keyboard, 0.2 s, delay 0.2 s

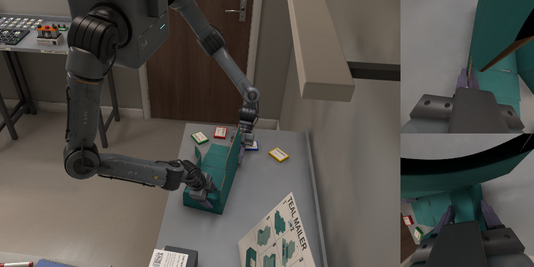R 44 1104 947, 39 88 26, -27 38 -89, 63. L 167 1134 1174, -20 71 -68, -96 0 28, 6. Base. Camera 1169, 0 64 77, 100 0 0

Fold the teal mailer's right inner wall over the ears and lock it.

R> a2 f9 s1 k8 l1 x15 L> x6
